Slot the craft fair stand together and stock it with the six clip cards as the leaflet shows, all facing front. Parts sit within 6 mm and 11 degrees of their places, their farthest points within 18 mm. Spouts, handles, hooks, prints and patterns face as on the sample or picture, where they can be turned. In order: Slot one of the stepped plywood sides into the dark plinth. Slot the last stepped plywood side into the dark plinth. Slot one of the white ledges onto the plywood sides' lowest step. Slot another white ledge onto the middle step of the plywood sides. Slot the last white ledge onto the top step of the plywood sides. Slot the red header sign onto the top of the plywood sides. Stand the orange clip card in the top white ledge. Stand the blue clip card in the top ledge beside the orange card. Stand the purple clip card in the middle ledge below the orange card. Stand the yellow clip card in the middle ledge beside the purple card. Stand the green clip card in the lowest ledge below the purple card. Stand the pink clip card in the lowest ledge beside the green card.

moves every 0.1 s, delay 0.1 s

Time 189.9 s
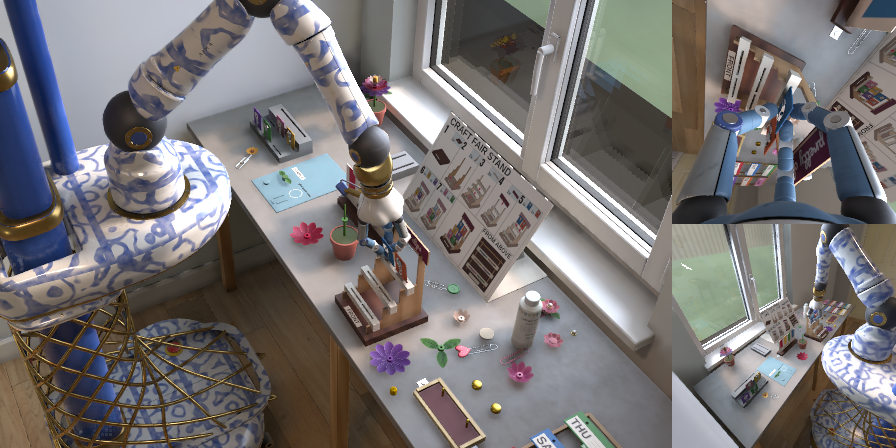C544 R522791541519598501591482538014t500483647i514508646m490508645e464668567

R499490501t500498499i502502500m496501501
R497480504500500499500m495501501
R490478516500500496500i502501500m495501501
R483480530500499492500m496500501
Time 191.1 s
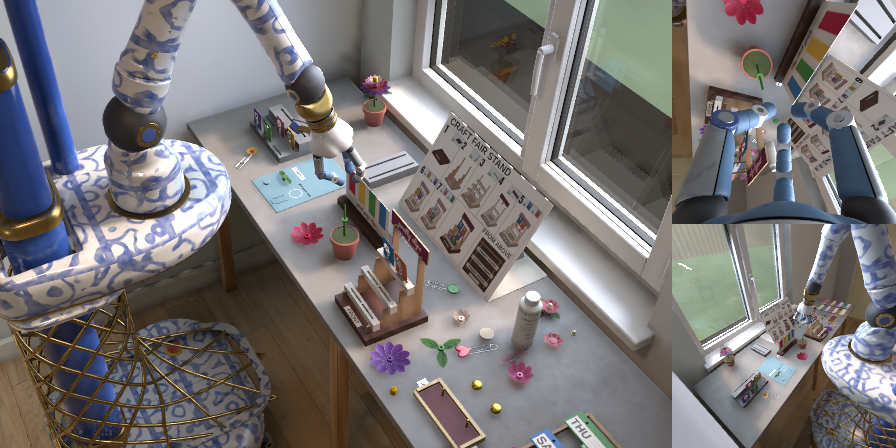C544 R501777581534594509585465539021t500481646i516509646m484509646e437651573

R476499547505497503500
R476499547505497503500
R476499547505498502500
R476500547505498502500
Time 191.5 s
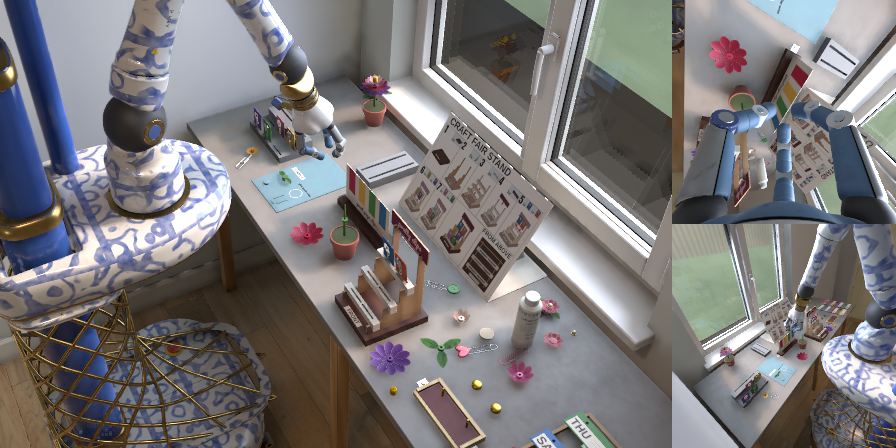C544 R490777602530594517585465540021t500481646i516509646m484509646e430650579

R476500548504498503500
R476500548504498503500
R476502548504497503500
R476504547503498503500
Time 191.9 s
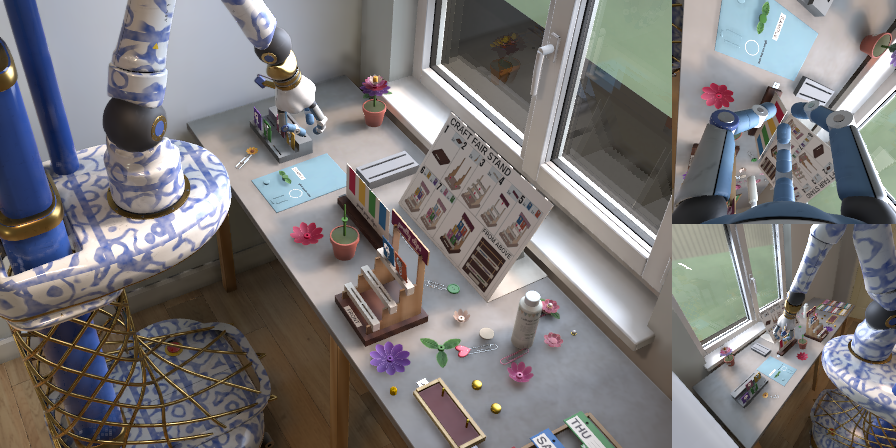C544 R479778623526594523585466540021t500481646i516509646m484509646e424651586

R477506547501498503500e480512531
R476508547500498503500
R476511547499499504500
R477514546498499504500
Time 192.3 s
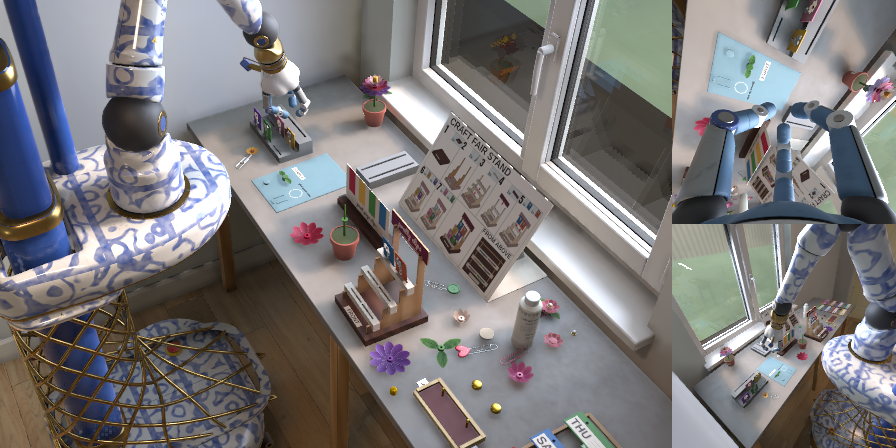C544 R469781644521595524586470542021t500481646i516509646m484509646e417656599

R478517546496499504500
R478519545495499504500
R479521544495499505500
R479522543494499505500e484540532
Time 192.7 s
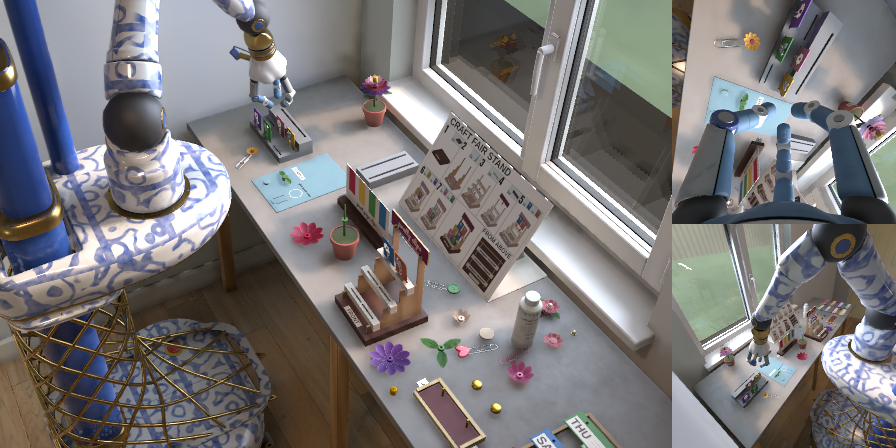C544 R458789663514597518587479545021t500481646i516509646m484509646e407668615

R480524543493499505500e486544531
R479525543493499505500
R481526539493500505500
R484527533494500504500
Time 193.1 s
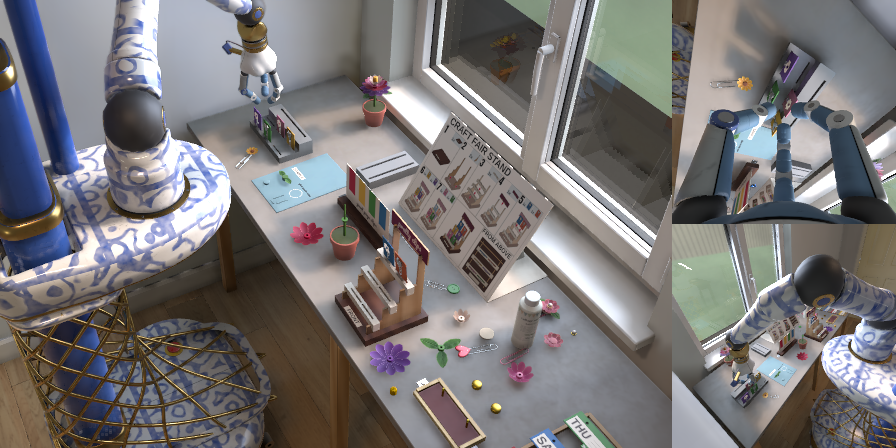C544 R449799682507600507587491548021t500481646i516509646m484509646e401687628

R490526520
R497521507500499501500
R501511501
hold
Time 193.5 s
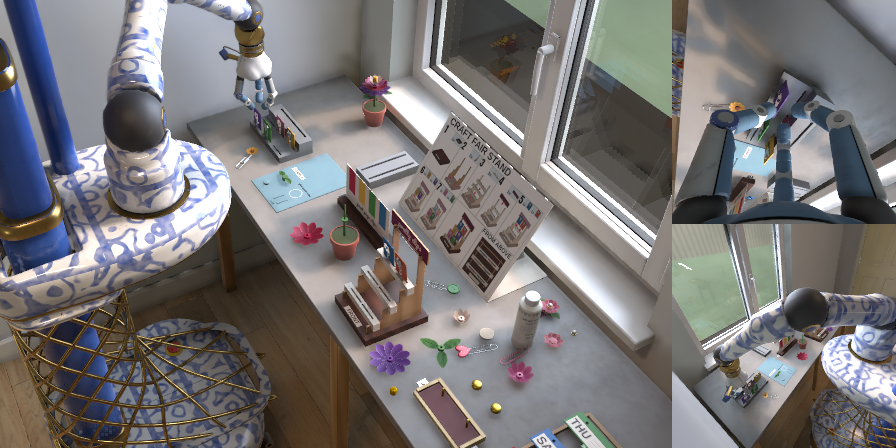C544 R445809688504600502587496548021t500481646i516509646m484509646e402701634

hold
hold
hold
R499506499t500503500i499499500m502499500
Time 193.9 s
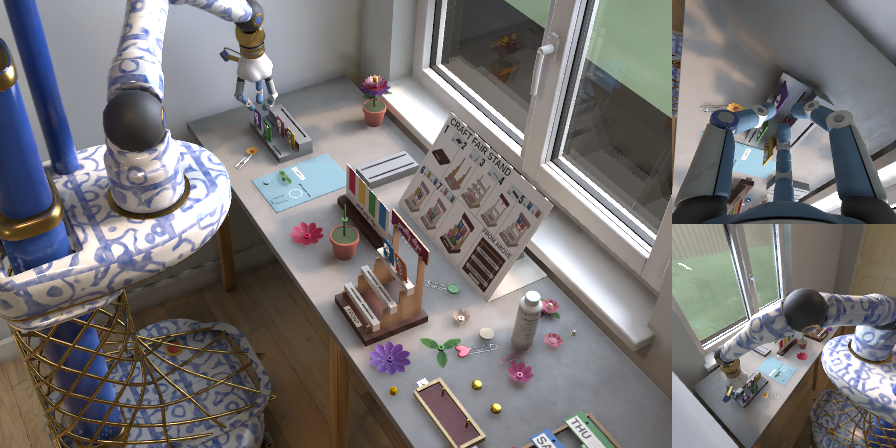C544 R445810689504600502587496549021t500481646i516509646m484509646e403701634

R499513499500500501500t500505500i497498500m504498500
R499515499m504498500
R500512499t500505500i496498500m504498500
R500508499t500505500i496498500m504498500
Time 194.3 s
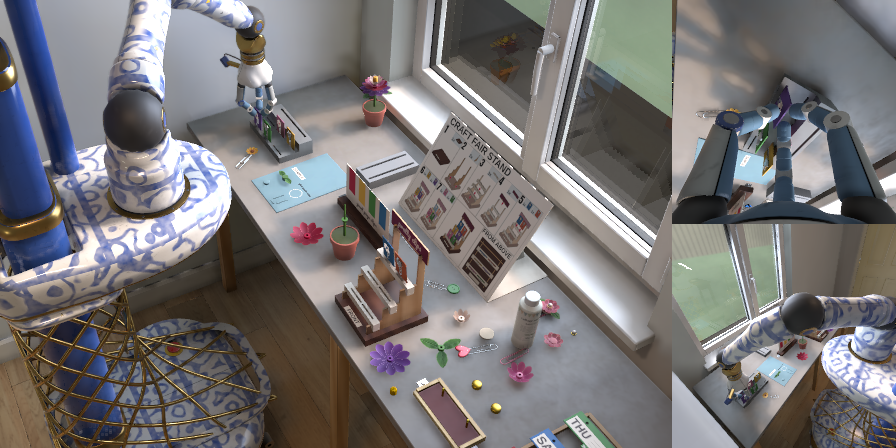C544 R445815688503600502587496549014t500486646i513507646m487507647e404704635

Rt500503500m504498500
R500500500t500501499i499499499m501499499
Rt500505497i495496497m506496496
Rt500510495i490493494m511493493
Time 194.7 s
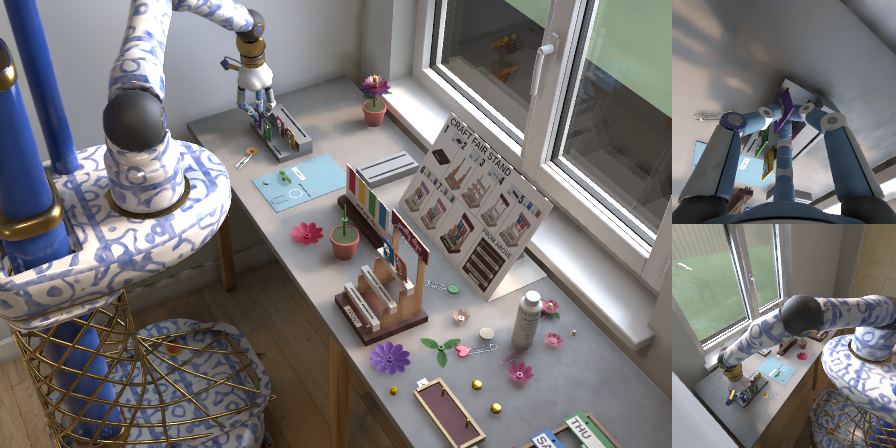C544 R445816688503600502587496549009t500487647i511507646m490506647e404705635

Rt500513494i488492492m512491492
Rm509492494
Rt500513493i491492494m507492495
Ri490493494
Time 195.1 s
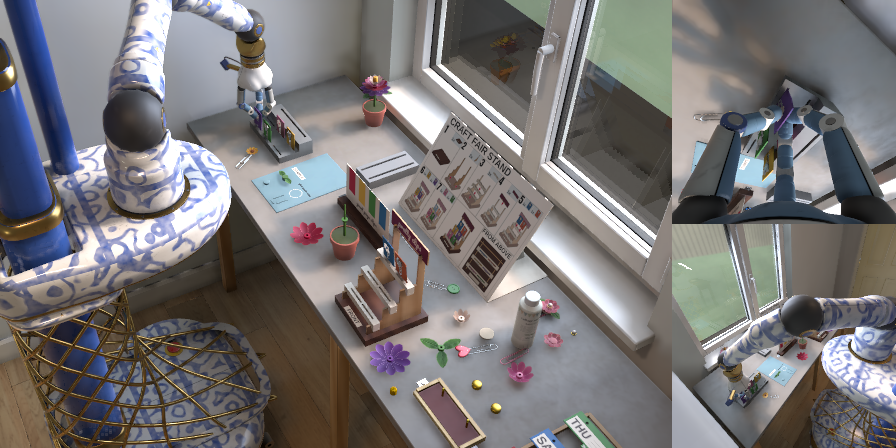C544 R445816688503600502587496549003t500489646i507505644m494505644e404705635

Rt500512494
hold
R500499500m510492493
R500498500
R500497500
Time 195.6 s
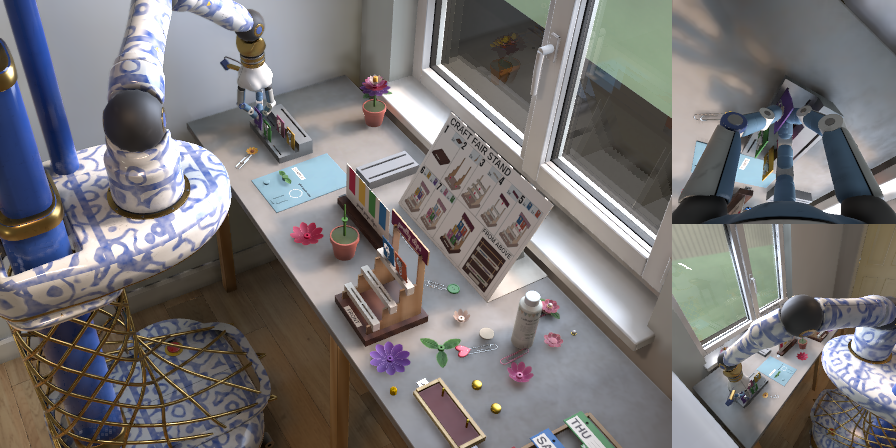C544 R445816688503600502587496549002t500489646i506505644m494505644e404705635

R500496500
R500495500
R500493500
R500492500
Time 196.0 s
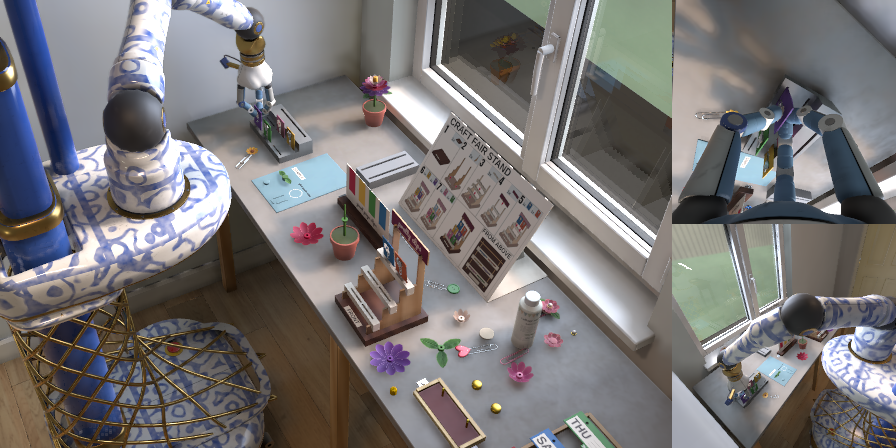C544 R445815688503600502587496549002t500489646i506505644m495505644e404704635

R500492500
R500494500e496498499
R500495500
R500497500
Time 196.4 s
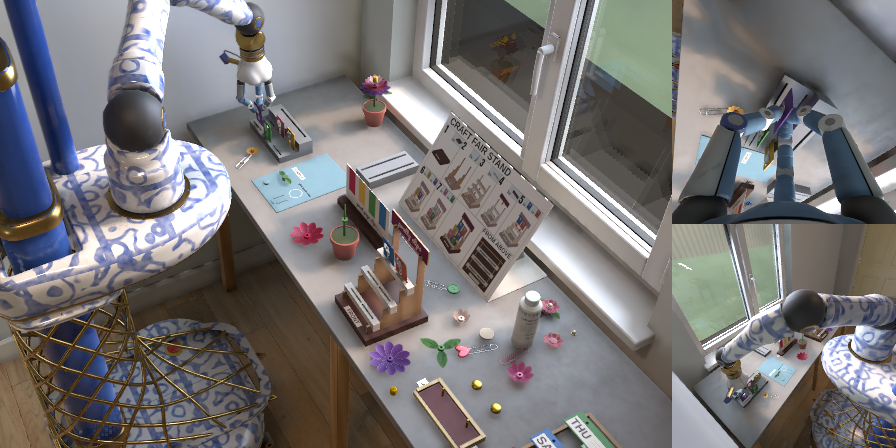C544 R445812688503600502587496549002t500489646i506505644m495505644e403702634

hold
hold
R498492493502501500500t500511494i492494494m508493494
R496484485503501499500t500509495i494495496m506494496
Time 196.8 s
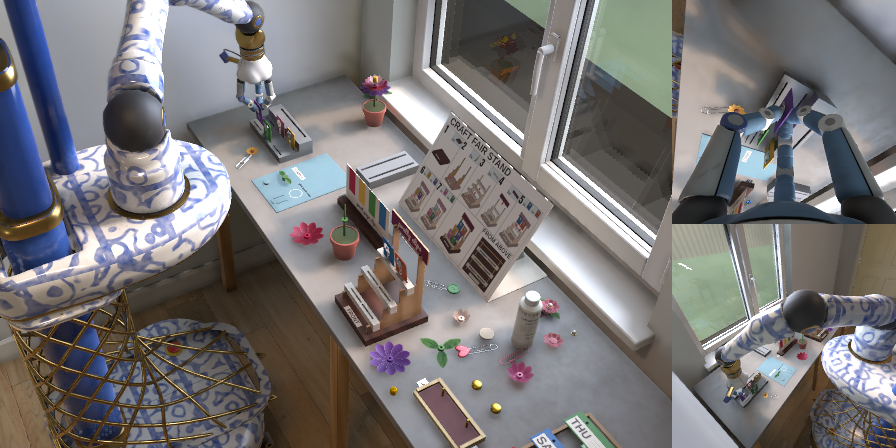C544 R445811688503600502587496549002t500489646i506505644m495505644e403702634

R493476474504500499500t500508496i496496497m504495497
R492472465505500499500t500507497i497496498m503496498
R493470457505500498500t500506497i497497498
R495471453504500498500i498497498m502497498
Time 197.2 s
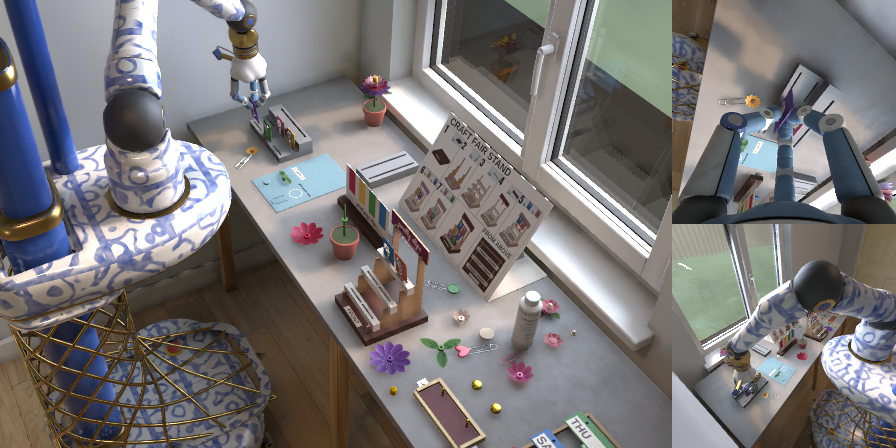C544 R443802678504599509588492547003t500488647i507506644m494505644e399686627

R499474451504500498500i498497499e501456466
R504478450503500499500t500505498m501497499e506462467
R509482448501500499500i499498499
R513486448
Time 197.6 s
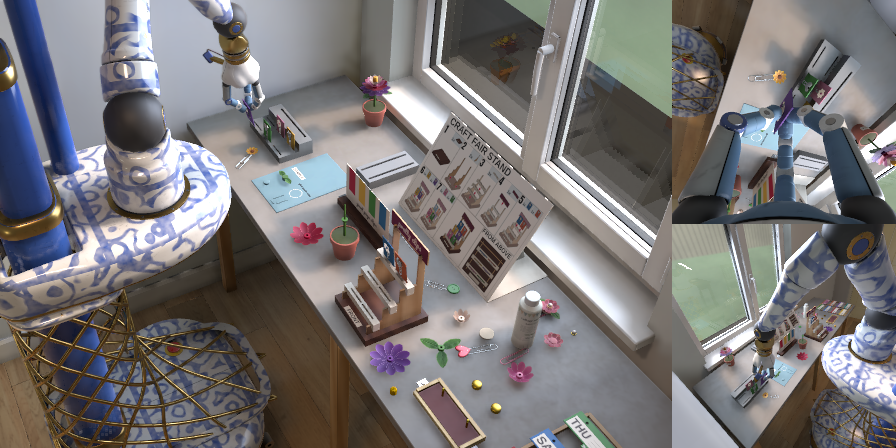C544 R442790658507598516587486547004t500488647i507506645m494506644e400666613

R517490449499501499500
R521493450498501499500
R523497451497501499500
R525499451497501499500
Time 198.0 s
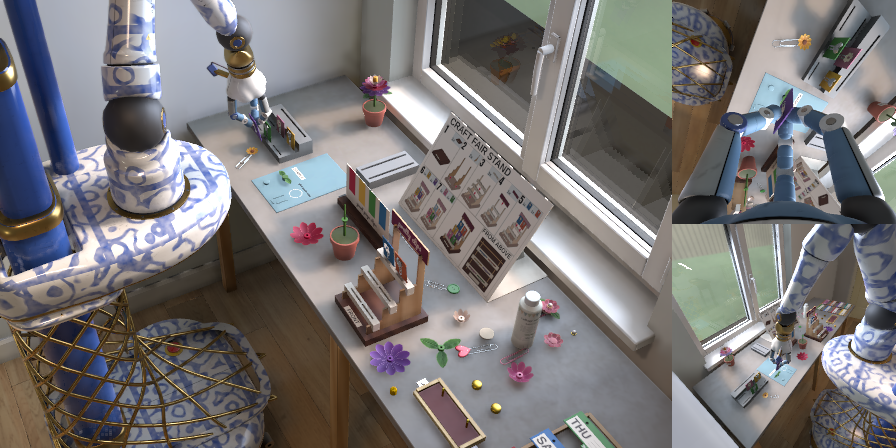C544 R449786636509598516587484546004t500488647i507506645m494506645e408656600

R526500451497501499500e521494485
R526500452497500499500e520496486
R526501453497500499500
R526501452497501499500
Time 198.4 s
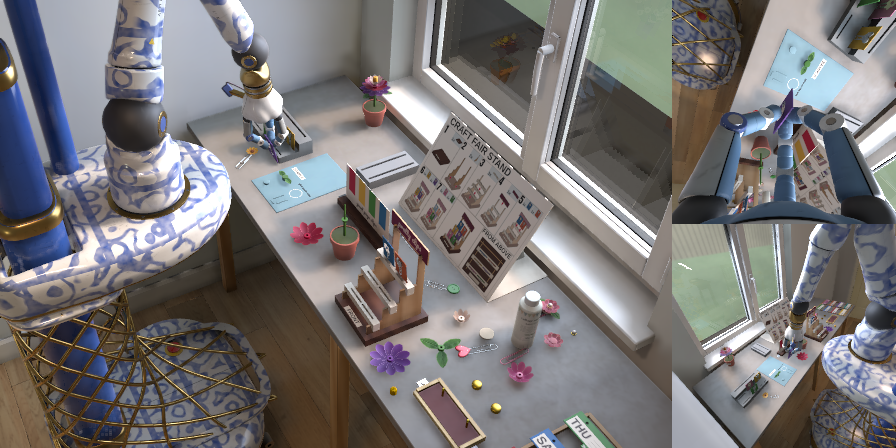C544 R460785615511599513587485546004t500488647i507506645m494506645e418652592

R526500452497501499500
R526500452497501499500
R527501453497501499500
R527501454497501500500e521504491
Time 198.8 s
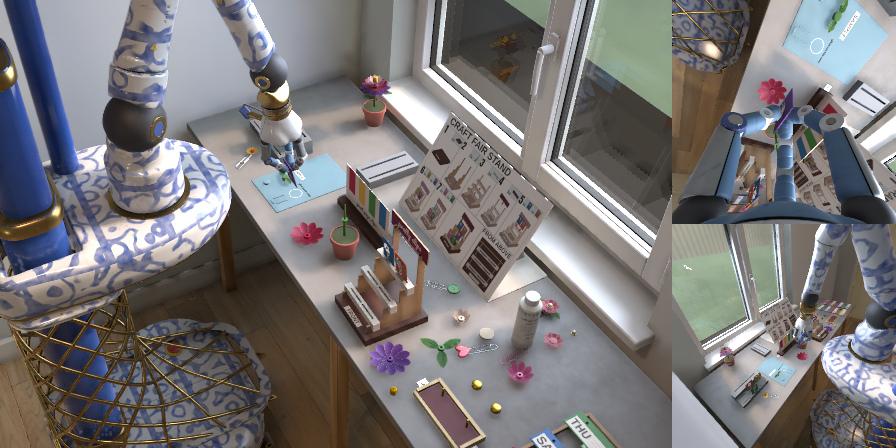C544 R472785594512599509588485546004t500488647i507506645m494506645e428651584

R527501454497501500500e522505492
R528502454e524506490
R529502454498500500500
R530502454
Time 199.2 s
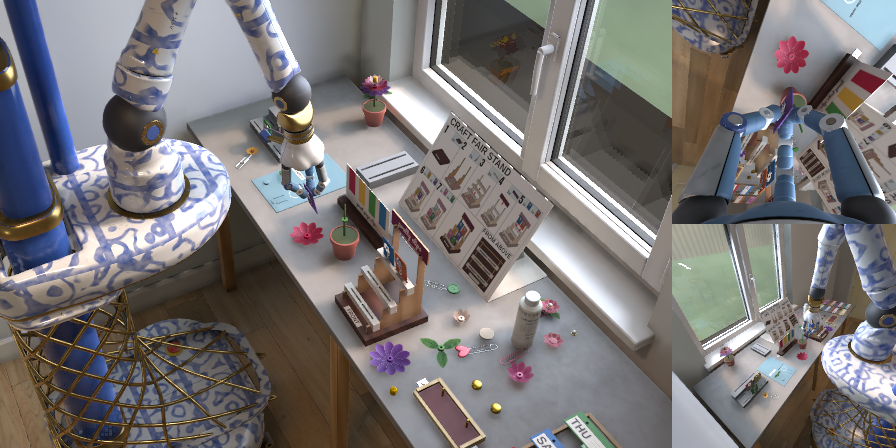C544 R484786574512599506588487545004t500488647i507506645m494506645e438653579

R530502455498501500500
R531502455
R532502456499501501500
R532503456
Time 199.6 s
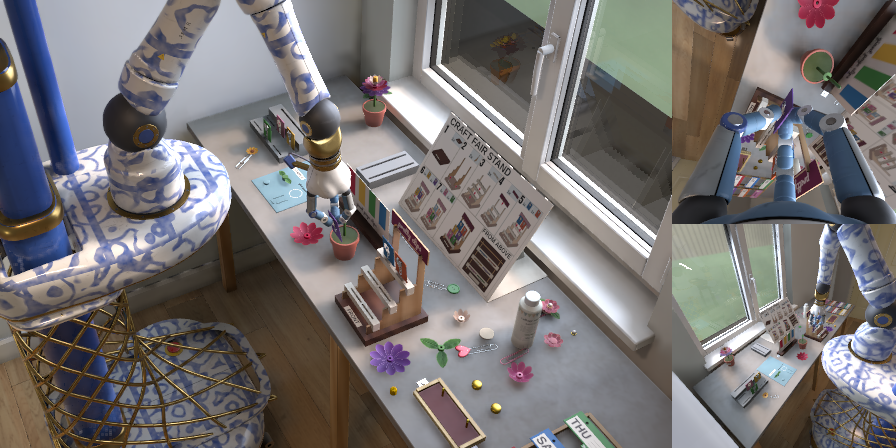C544 R497787554511599504588488545004t500488647i507506645m494506645e450657573

R532503456499500501500e529520488
R531504457499500501500
R530508461499500501500
R526512468
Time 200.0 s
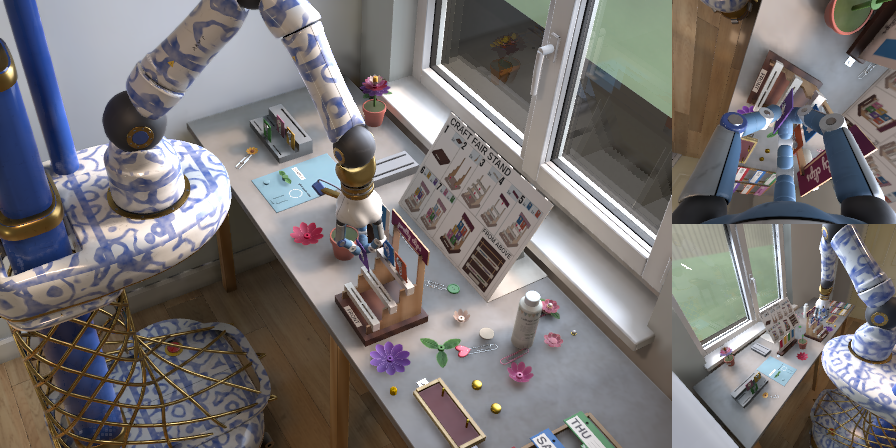C544 R511788535509600503589491545004t500488647i507506645m494506645e463666567

R517516482500501500500
R508517495
R503511501
hold
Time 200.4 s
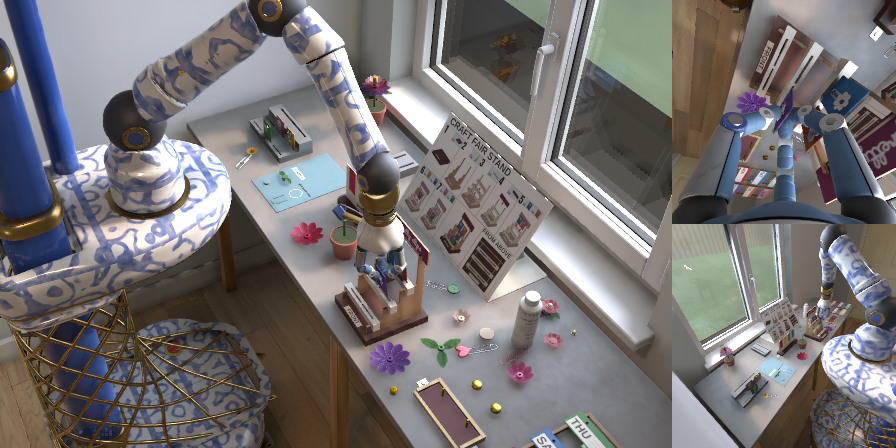C544 R519795526507600503589492544004t500488647i507506645m494506645e471675561

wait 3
R500500500
hold
hold
R499501500499499500500
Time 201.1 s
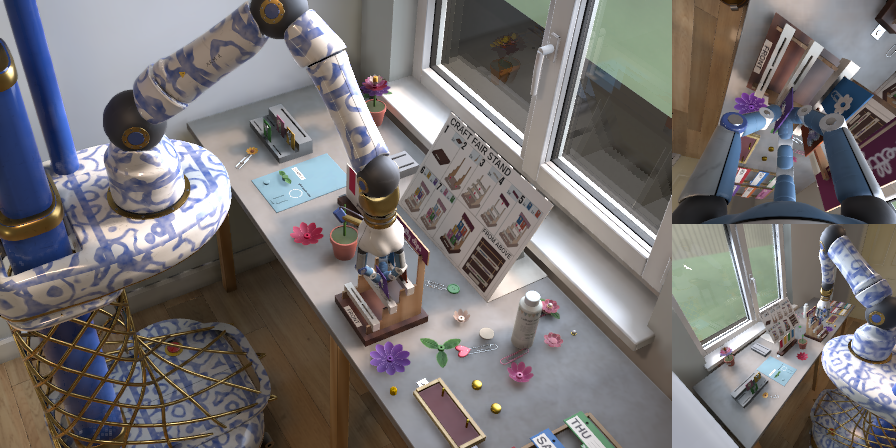C544 R519796526508600503589492544004t500488647i507506645m494506645e471675561

R499501500499498500500
R500501500
R501502499
R501503500
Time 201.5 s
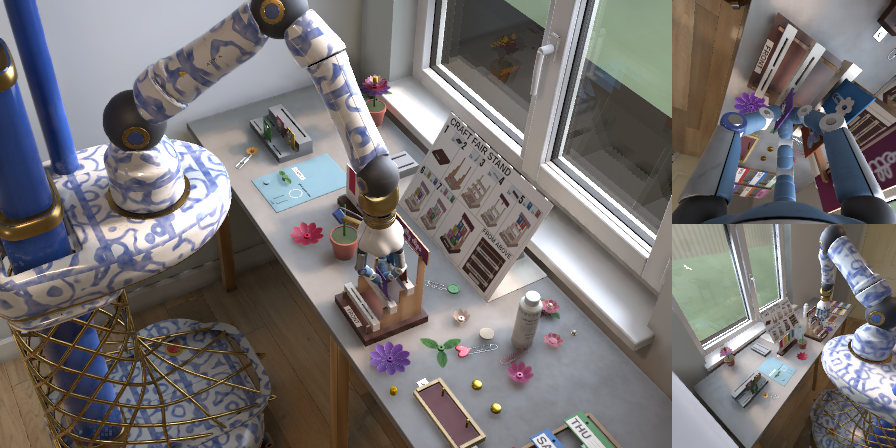C544 R519796526508600502588492546004t500488647i507506645m494506645e472675562

R501503500
R501502500
R501502500
hold
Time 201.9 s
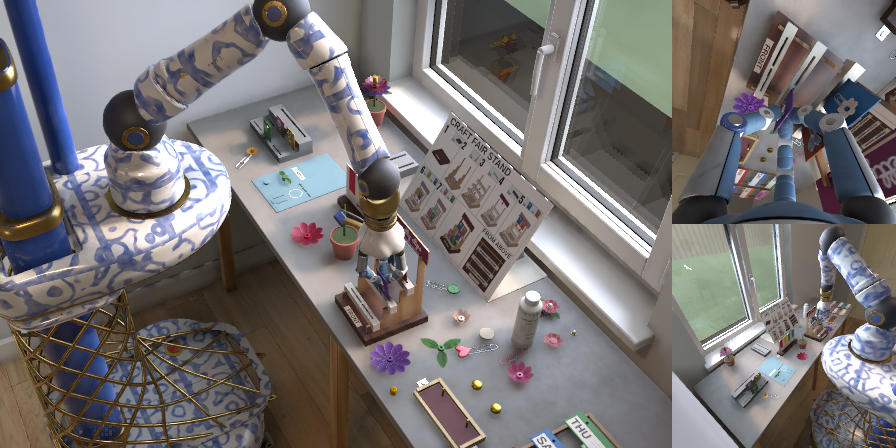C544 R519797526508600502588492546004t500488647i507506645m494506645e472676561

hold
hold
R501502500
R502503501
R503504501
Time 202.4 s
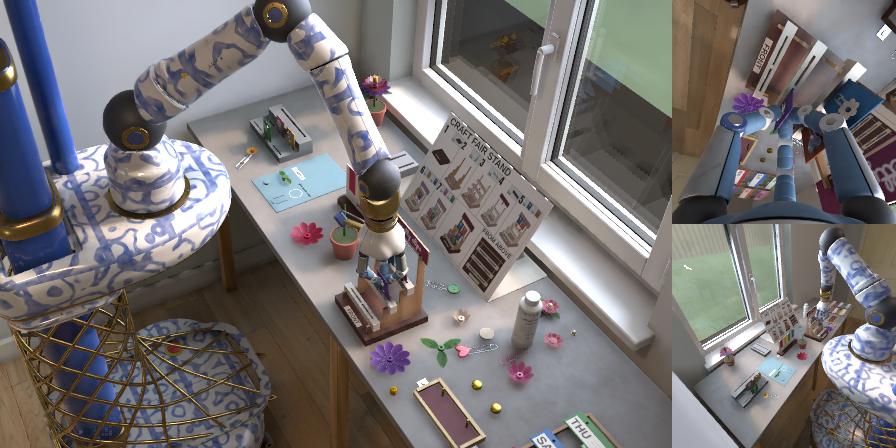C544 R520798526508600502589492546004t500488647i507506645m494506645e473676561

R503504502
hold
hold
hold
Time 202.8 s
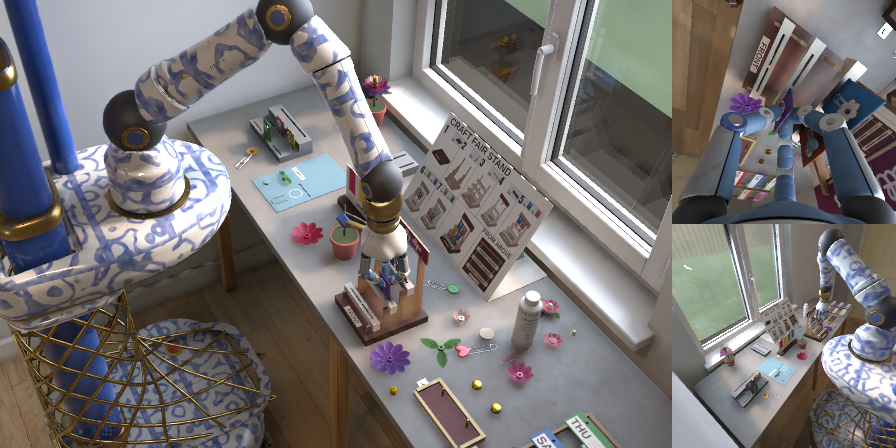C544 R521799527508600502588492546004t500488647i507506645m494506645e474678561

Rt500502499i499499500m501499500
Rt500501500i499500500m500499500
Rt500499500i501500500m499500500
Rt500498500i502501500m498501500
Rt500498500m498501500
Rt500497500i503501500m497501500
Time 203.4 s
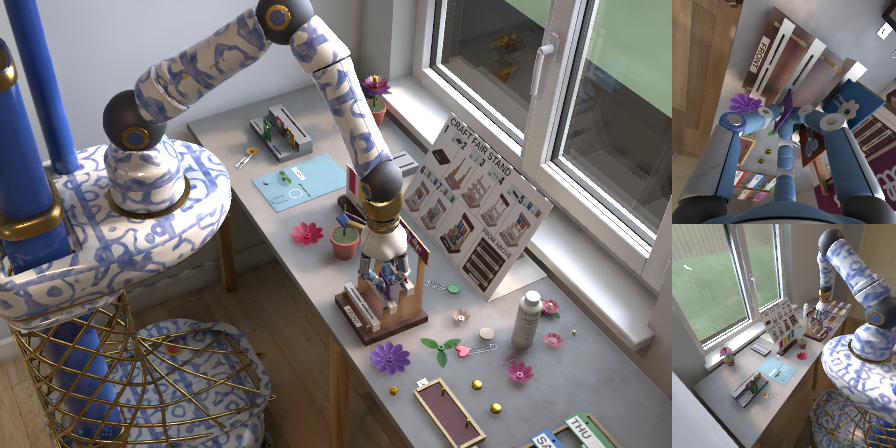C544 R521799527508600502588492546007t500486647i508507645m493506645e474678561

Rt500497500m497501500
Ri503501501m496501501
Rt500499499i503501501m496501501
Rm496501501
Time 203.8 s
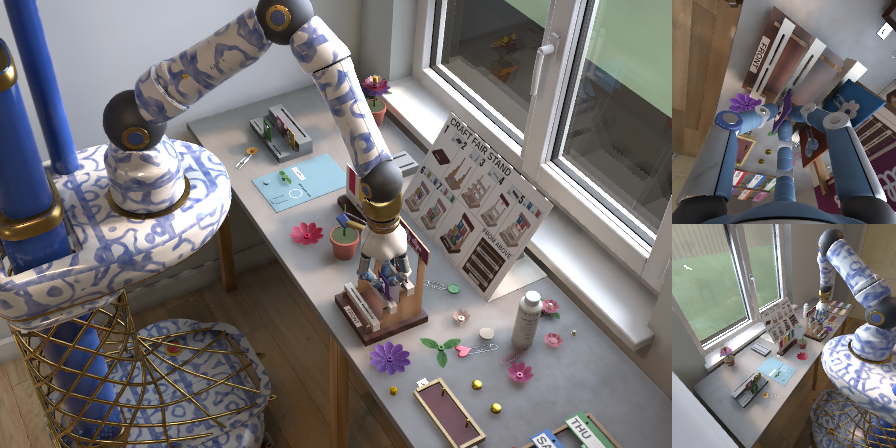C544 R521799527508600502588492546013t500483647i511508645m489508645e474678561

Ri502500501
Ri502500501
hold
hold
R499491500t500498500i502501500m498501500
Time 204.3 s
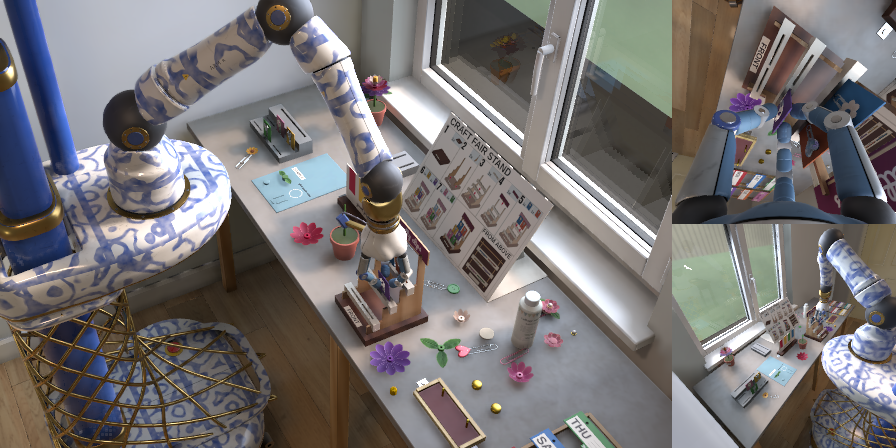C544 R521799527508600502588492546018t500483646i514508646m486509646e474678561

R496482503e490488508
R486481516500499498500e482479512
R476485529500499496500e474472513
R470488537500500495500e469470512
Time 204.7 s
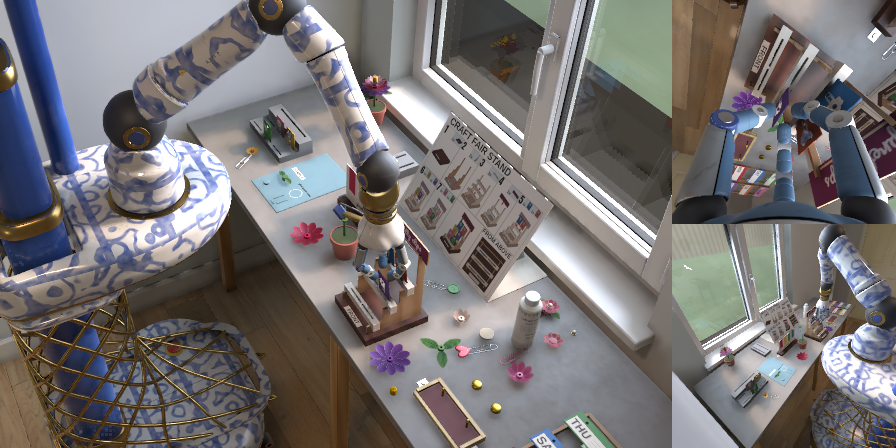C544 R518794529509600502588491546021t500481646i516509646m484510646e469673564

R468490540500500495500e467472510
R468492542501500496500e468475508
R467493543501500496500e469478507
R468494543501499497500
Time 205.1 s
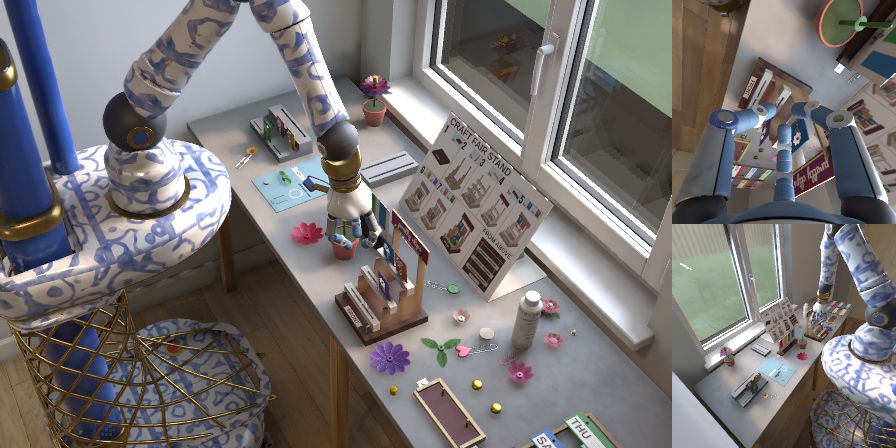C544 R505789546517598502587484546022t500481646i516509647m484510646e455660568

R469495543502499498500
R471495544
R471496545502499499500
R471497545503499500500
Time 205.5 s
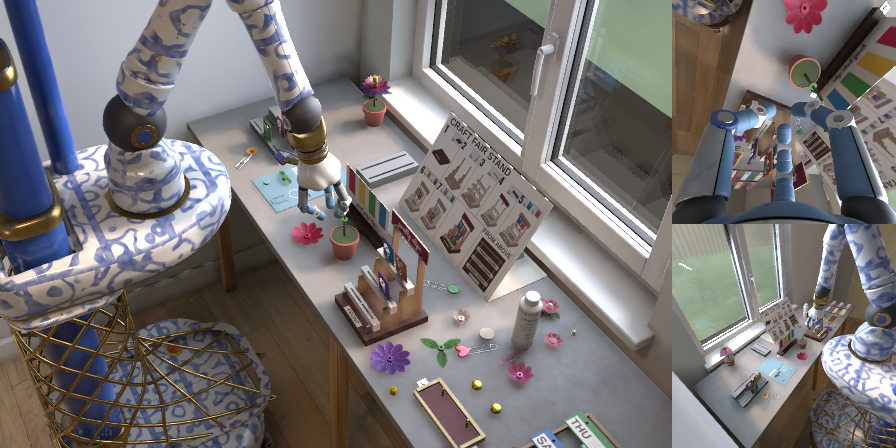C544 R491787565521598504586479546022t500481646i516509647m484510646e443653571

R472498545504500501500
R474499546504499501500
R475500546503499502500
R477501547503499503500
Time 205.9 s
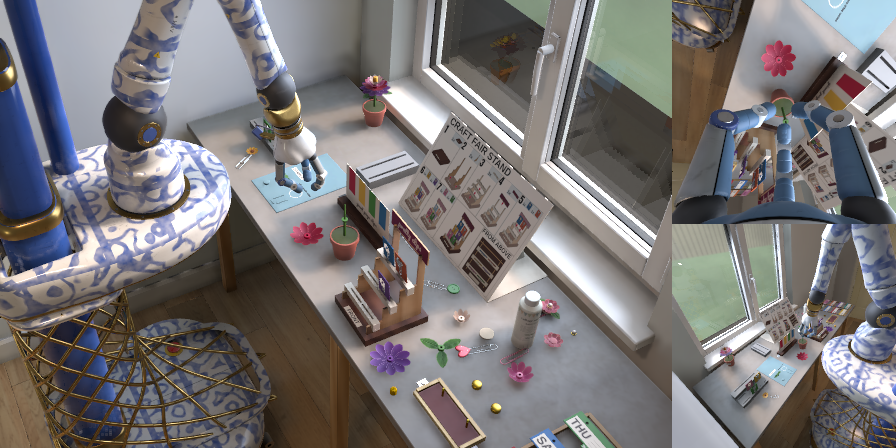C544 R479786585521597508586477546022t500481646i516509647m484510646e435650575

R479502549503499503500e480506532
R483504549502499503500e480509535
R485506551501499503500
R488508551500500503500
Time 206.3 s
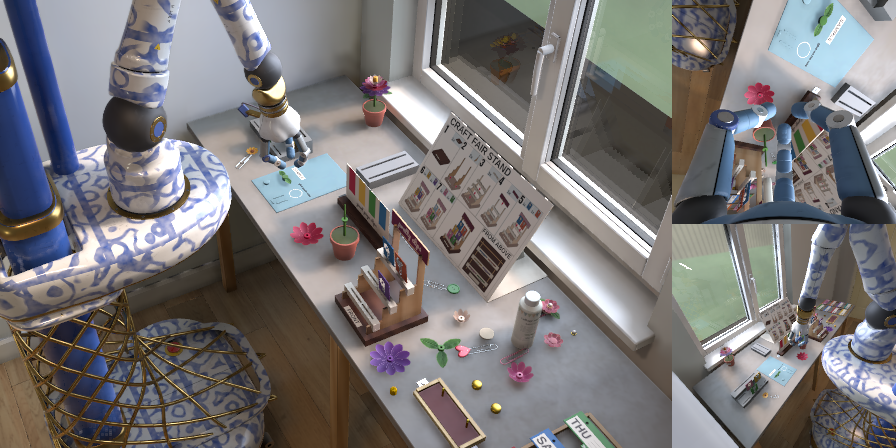C544 R470788606517598512586479547022t500481646i516509647m484510646e426653589

R491510552500500503500
R494511552499500503500
R497513552499500503500
R500514552498499503500
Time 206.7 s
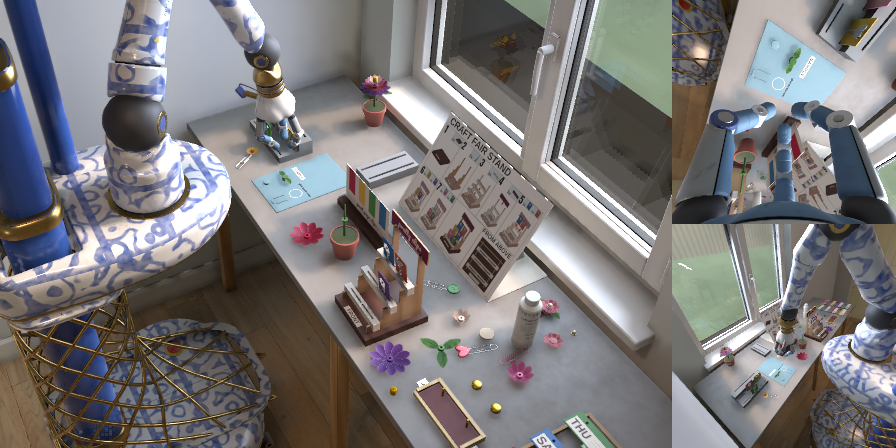C544 R465792628512599510587484547022t500481646i516509647m484510646e417661606

R503515551498499503500e490536534
R504517551497500504500
R505518550497500503500
R505519546498500503500
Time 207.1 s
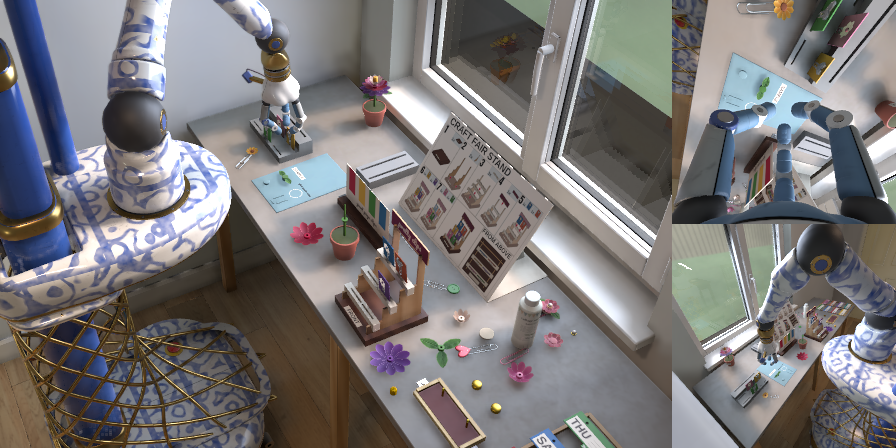C544 R465799651507600506587491548022t500481646i516509647m484510646e412677622

R504521539499500503500
R503522524
R501519509
R501511501501500500500
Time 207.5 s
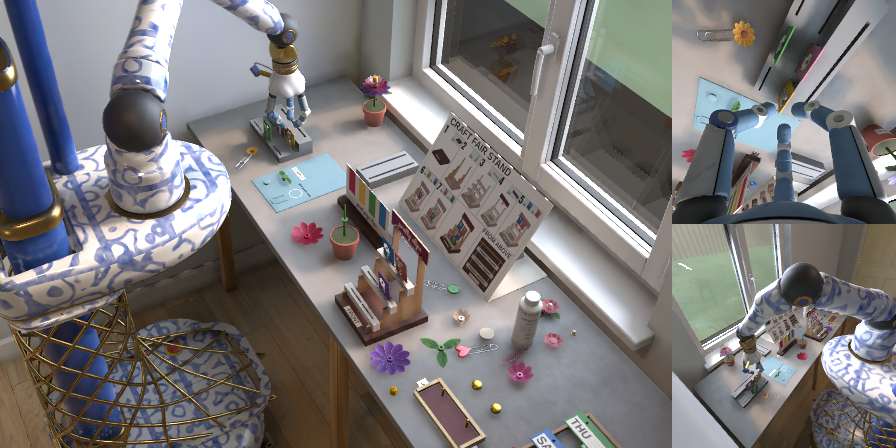C544 R467809667503600502587496549022t500481646i516509647m484510646e415694630

hold
hold
hold
hold
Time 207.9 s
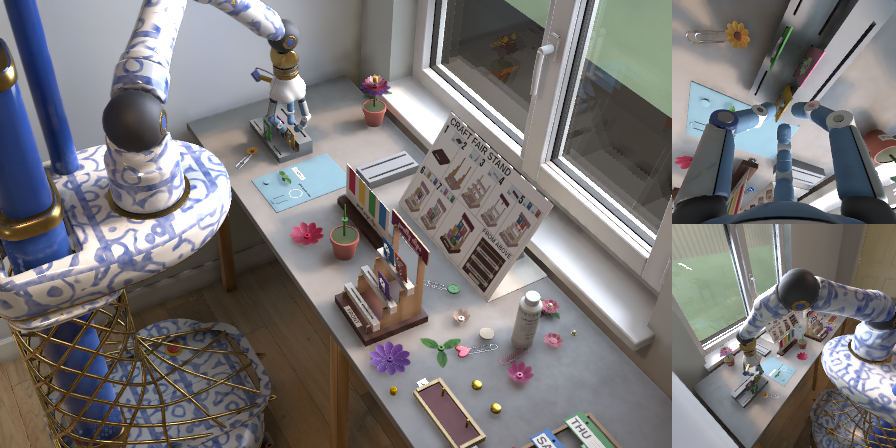C544 R467811667503600502587496549022t500481646i516509647m484510646e415694631

R501506501500501499500t500502500i498499500m501499500
R502511501t500505500i496498500m503498500
R502513501
R501512500t500505500i496498500m504498500
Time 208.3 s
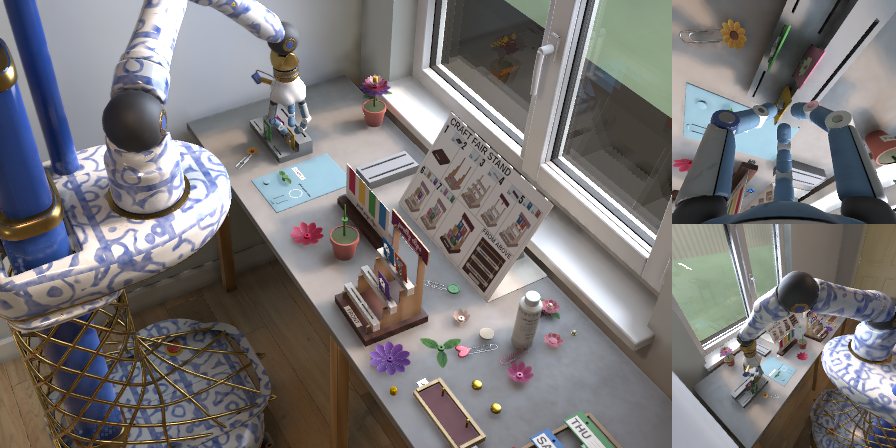C544 R467813668504600502588495548019t500483646i515508647m485509646e416696631

R500507500t500505500i496497500m504498500
Rt500505500i496497500m504498500
Rt500499500i500499500m504497500
Rt500503499i496498498m502498499
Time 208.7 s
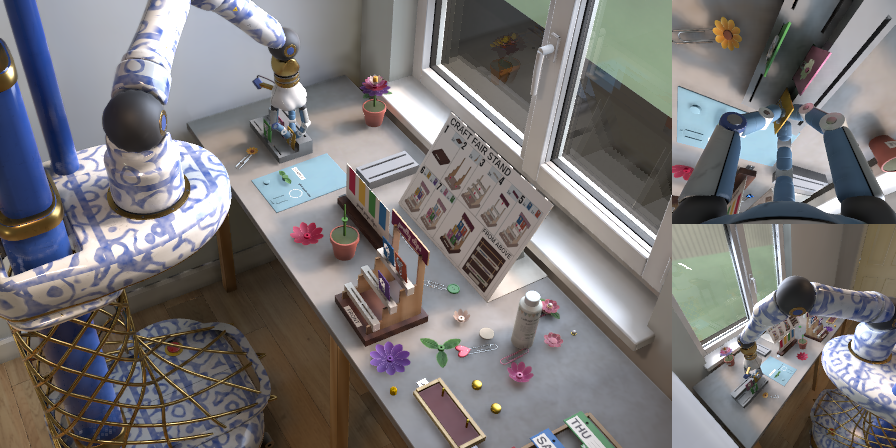C544 R467816668504600502588495548010t500488647i511506647m489507647e417698632

Rt500508496i491494494m507495495
Rt500513493i486492491m511493492
Rt500513493i488491492m511492492
Rt500513493i491491494m510492493
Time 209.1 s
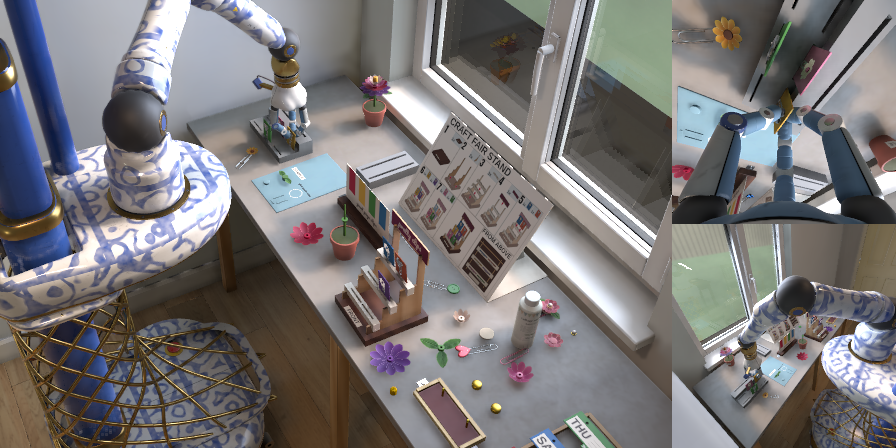C544 R467816668504600502588495548003t500488646i506506645m493506645e417698632

Rt500512494i489492493
hold
hold
R500499500
R500498500
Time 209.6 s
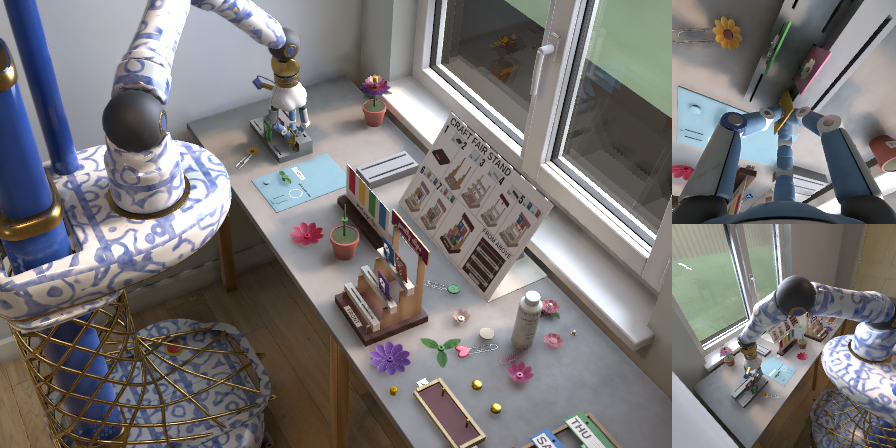C544 R467816668504600502588495548002t500489646i505505645m493505644e417698632

R500497500
R500496500e496500501
R500495500
R500494500
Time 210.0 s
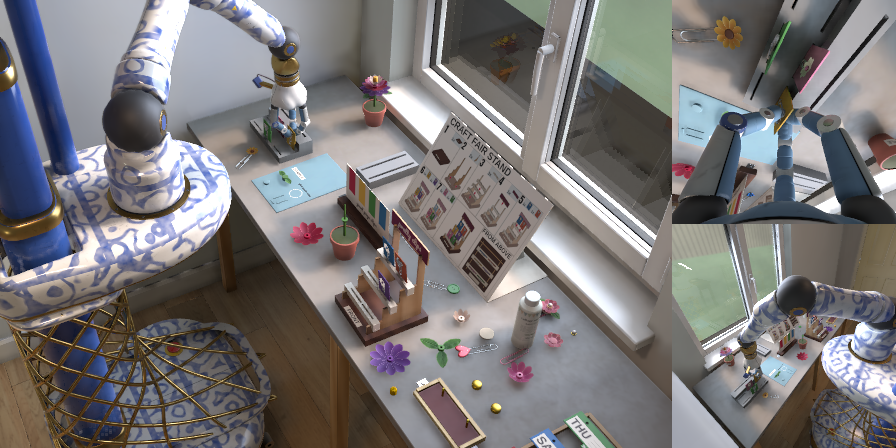C544 R467815668504600502588495548002t500489646i505505645m493505644e416698632

R500492500
R500492500
R500493500
R500495500
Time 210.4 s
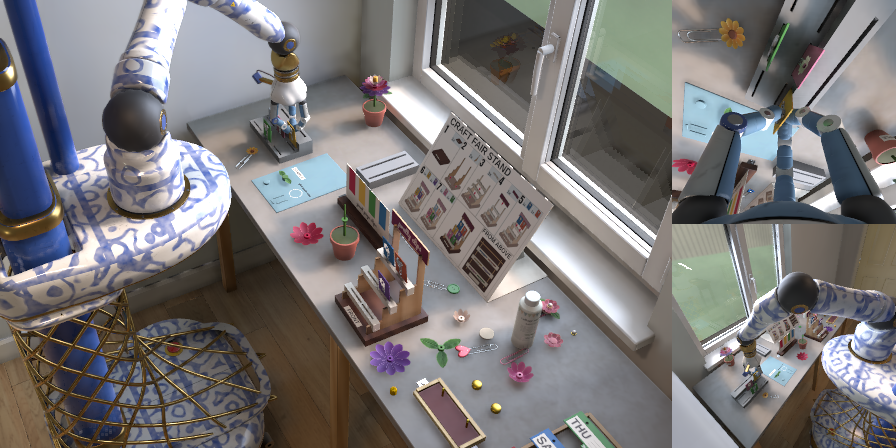C544 R467812668504600503588495548002t500489646i505505644m493505644e415696632

hold
hold
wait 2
R500493491501500499500t500511495i491493494m509494495
R500486481502500498500t500509496i494494496m507495496
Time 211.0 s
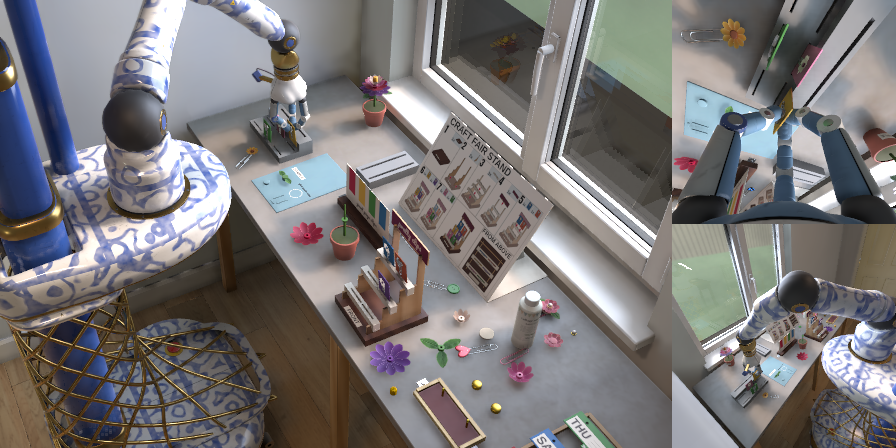C544 R467811668504600502588495548002t500489646i505505644m493505644e415695631

R499480469504500497500t500508496i495495497m505496497
R499477459505500496500t500507496i496495497m504496497
R500475451505500496500t500507497i497496498m503497498
R500475449505500496500t500506497
